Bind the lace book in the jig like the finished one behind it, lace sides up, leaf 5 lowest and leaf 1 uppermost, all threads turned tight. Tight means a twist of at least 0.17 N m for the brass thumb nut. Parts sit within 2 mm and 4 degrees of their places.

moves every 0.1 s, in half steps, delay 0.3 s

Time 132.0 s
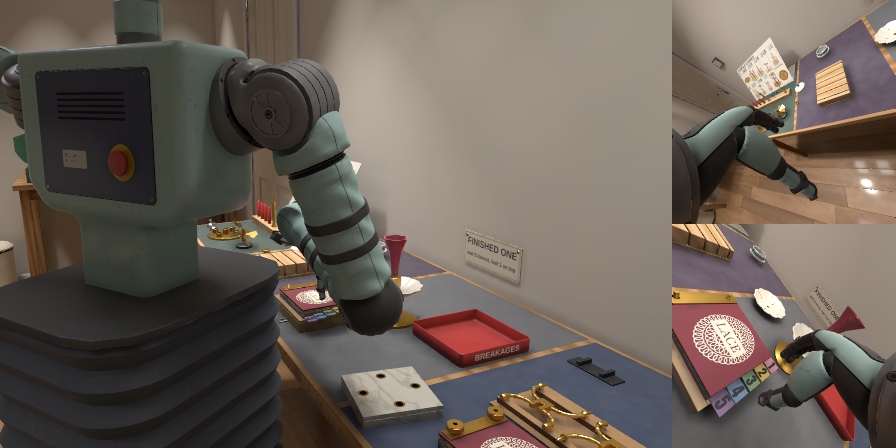C513 R500598519500600509567493574053t513507605i517573605m504573605e512572435 L388545585500600500450500414081t513510603i518411604m503410605e320478523

R546482423509428492500t500501500i500498500
R547484422509428489500t500507499i500495499m500497499
R550484421508428488500t500498500i500501500m500499500
R551484423508428488500
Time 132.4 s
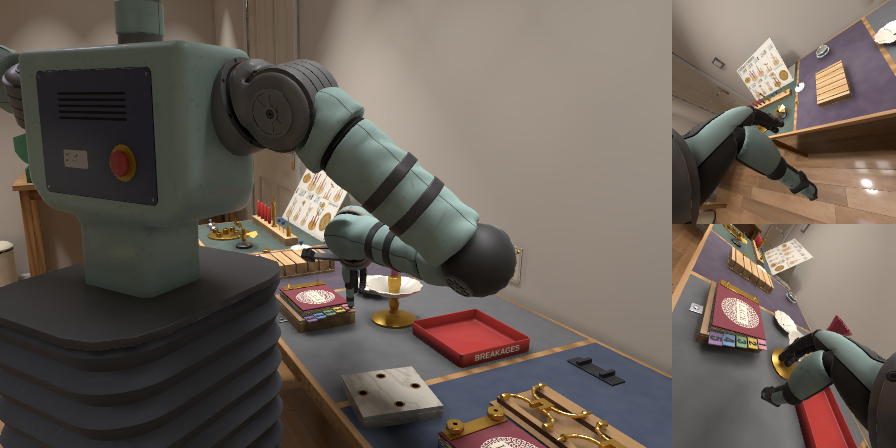C513 R510594502499599516518484597041t513513605i517566605m504568605e543548413 L388545585500600500450500413081t513510603i518411604m503410605e320478523

R553486424506428487500
R556486427506428487500
R560486428507430485500e510394528
R560486425506430484500
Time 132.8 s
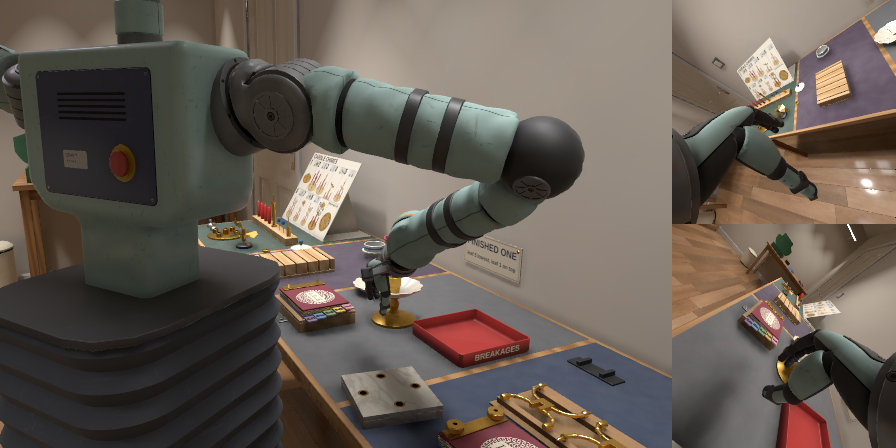C513 R520591486498598521463479591040t513513605i517566605m504566605e556515402 L388545585500600500450500413081t513510603i518411604m503410605e320478523

R556490421502428483500
R554492420500428482500
R551492420499428480500
R548492420497428482500
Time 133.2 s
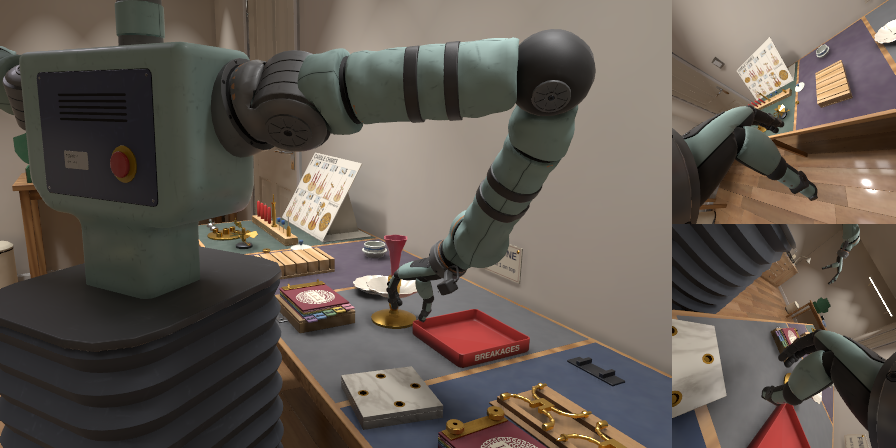C513 R533589470497596526420482558041t513513605i517567605m504566605e558493405 L388545585500600500450500413081t513510603i518411604m503410605e319479523

R546494420497428482500
R543494421497428482500
R540494421497428482500
R541494419497428482500
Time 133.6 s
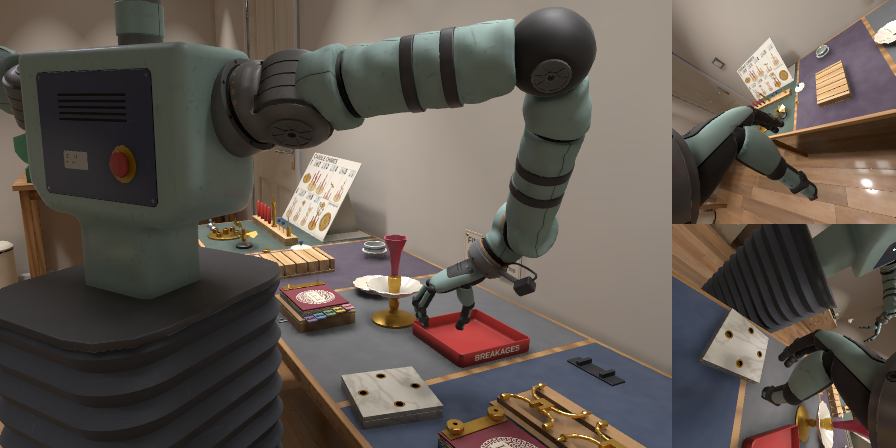C513 R544587453496597525400494508041t513513605i517567605m504566605e556487403 L388545585500600500450500414081t513510603i518411604m503410605e319479523

R541496419495428482500
R538498419495428482500
R537498418493428483500
R537498418492428485500
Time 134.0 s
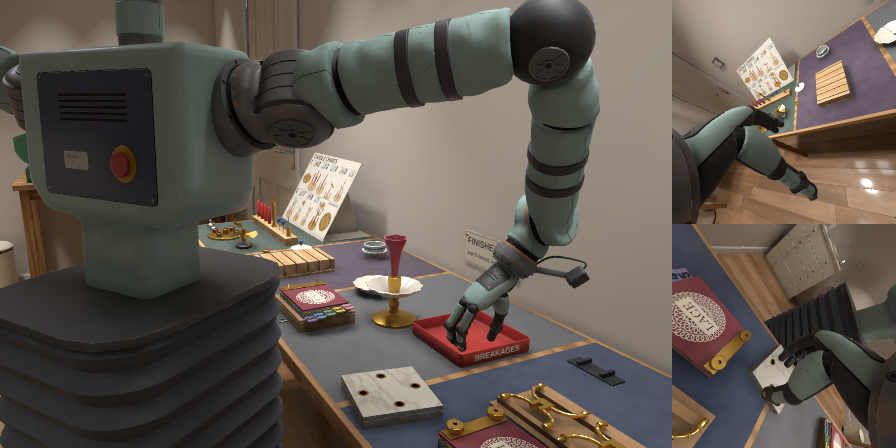C513 R553586435496597522411507455041t513513605i517567605m504566605e554485400 L388545585500600500450500414081t513510603i518411604m503410605e319479523

R536498420491426486500
R534498418491426486500
R534500418491428486500
R533500420488428489500
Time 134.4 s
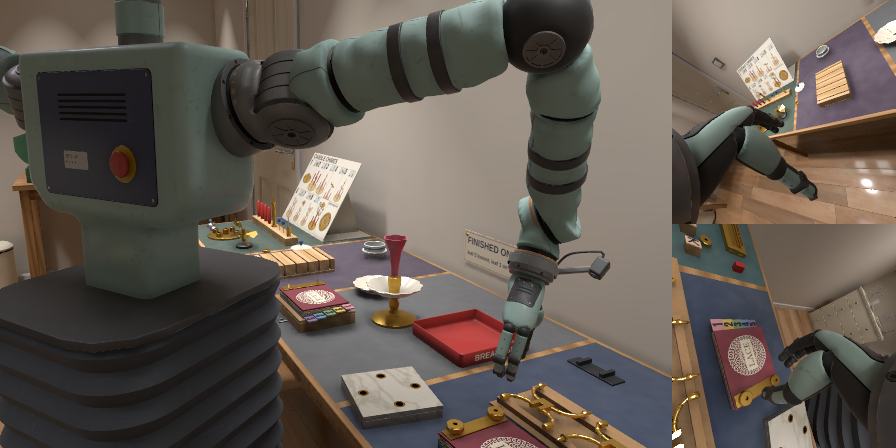C513 R561586417497599516448512416041t513513605i517567605m504566605e552482396 L388545585500600500450500414081t513510603i518411604m503410605e319479523

R531502418487428491500
R530502423488430492500
R523500440490446494500
R516500461493464496500
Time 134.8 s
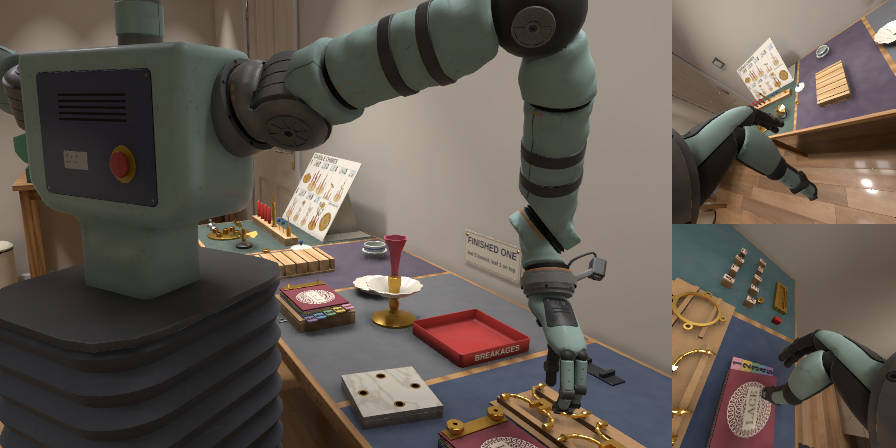C513 R568587399498600507501507400041t513513605i517567605m504566605e548478391 L388545585500600500450500414081t513510603i518411604m503410605e319479523

R509500481497480497500
hold
hold
hold
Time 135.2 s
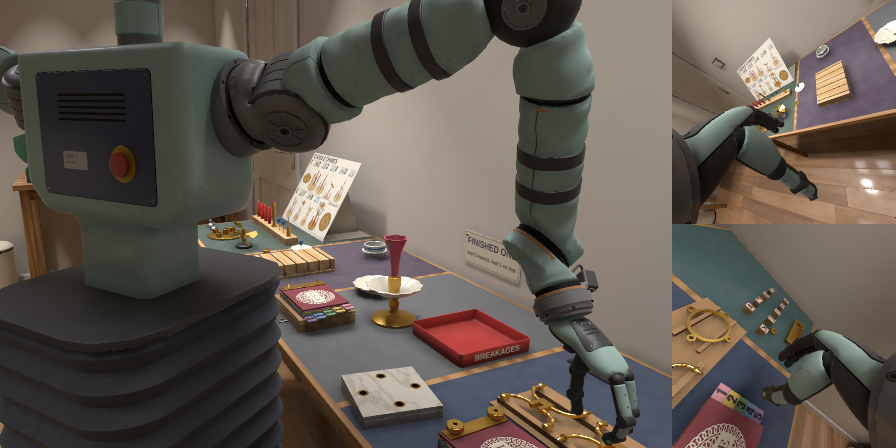C513 R573588387500600501535501406041t513513605i517567605m504566605e546476389 L388545585500600500450500413081t513510603i518411604m503410605e319479523

hold
R499498502
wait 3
R509498484
R517500462
